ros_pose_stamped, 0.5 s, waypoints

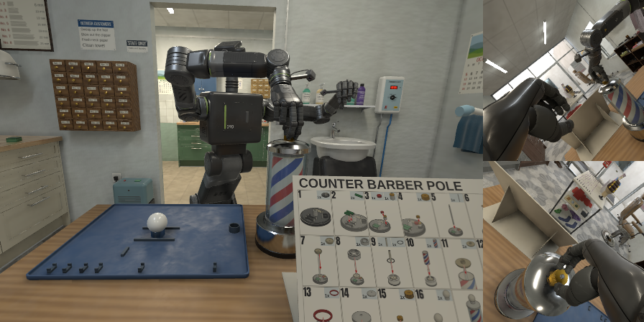R 584 -86 331, 0 0 -100, 95 -31 0, 20, tips 13 29 124, 24 64 124, 5 65 124, -10 42 56, -22 41 51. L 442 269 426, 48 -51 -71, -39 60 -69, 16, tips 15 -31 124, 21 -62 125, 4 -62 126, -12 -62 122, -28 -65 109. Base. Camera 1103 -502 397, -87 45 -22, 45 89 2
right_pose: {position: {x: 0.5840, y: -0.0861, z: 0.3314}, orientation: {x: 0.809, y: 0.588, z: -0.001, w: 0.001}}
right_gripper: {position: 0.0204}
right_thumb: {thumb_x: 0.0128, thumb_y: 0.0292, thumb_z: 0.1236}
right_index: {index_x: 0.0245, index_y: 0.0638, index_z: 0.1244}
right_middle: {middle_x: 0.0053, middle_y: 0.0654, middle_z: 0.1243}
right_ring: {ring_x: -0.0098, ring_y: 0.0419, ring_z: 0.0560}
right_little: {little_x: -0.0220, little_y: 0.0413, little_z: 0.0510}
left_pose: {position: {x: 0.4420, y: 0.2690, z: 0.4261}, orientation: {x: -0.287, y: 0.880, z: -0.342, w: 0.161}}
left_gripper: {position: 0.0158}
left_thumb: {thumb_x: 0.0152, thumb_y: -0.0314, thumb_z: 0.1244}
left_index: {index_x: 0.0209, index_y: -0.0620, index_z: 0.1254}
left_middle: {middle_x: 0.0041, middle_y: -0.0623, middle_z: 0.1257}
left_ring: {ring_x: -0.0124, ring_y: -0.0623, ring_z: 0.1217}
left_little: {little_x: -0.0277, little_y: -0.0651, little_z: 0.1094}
base: {forward: 0.0000, left: 0.0000, turn_left: 0.000}

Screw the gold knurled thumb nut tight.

right_pose: {position: {x: 0.5843, y: -0.0870, z: 0.3315}, orientation: {x: 0.914, y: 0.406, z: -0.001, w: 0.000}}
right_gripper: {position: 0.0054}
right_thumb: {thumb_x: 0.0198, thumb_y: 0.0582, thumb_z: 0.1116}
right_index: {index_x: 0.0215, index_y: 0.0509, index_z: 0.1204}
right_middle: {middle_x: 0.0052, middle_y: 0.0514, middle_z: 0.1183}
right_ring: {ring_x: -0.0099, ring_y: 0.0434, ring_z: 0.0555}
right_little: {little_x: -0.0220, little_y: 0.0423, little_z: 0.0511}
left_pose: {position: {x: 0.4425, y: 0.2688, z: 0.4259}, orientation: {x: -0.287, y: 0.880, z: -0.342, w: 0.161}}
left_index: {index_x: 0.0209, index_y: -0.0625, index_z: 0.1256}
left_middle: {middle_x: 0.0041, middle_y: -0.0625, middle_z: 0.1258}
left_ring: {ring_x: -0.0124, ring_y: -0.0622, ring_z: 0.1218}
left_little: {little_x: -0.0277, little_y: -0.0654, little_z: 0.1095}
